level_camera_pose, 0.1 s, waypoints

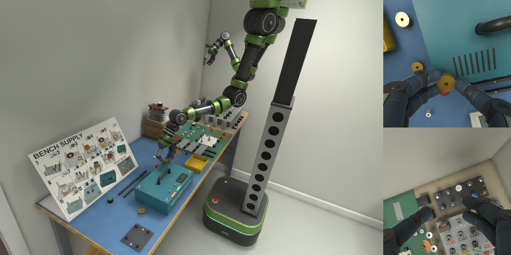R 153 313 1776, -31 93 21, 67 6 74, 42, tips 0 -30 145, 12 29 147, -12 29 146. L -75 659 890, 1 100 0, -71 1 -70, 15, tips 0 18 145, 12 -15 146, -12 -15 146. Base. Camera 1556, 4 46 89, 100 -9 0
R538578694469593521567506574042t500500500i500500500m500500500 L481665472501600500429501430015t500500500i500500500m500500500 B500500500

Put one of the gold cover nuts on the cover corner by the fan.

R538578694469593520567506574041 L481665473500600500429500430001t500499500i500501500m500501500 B500499500
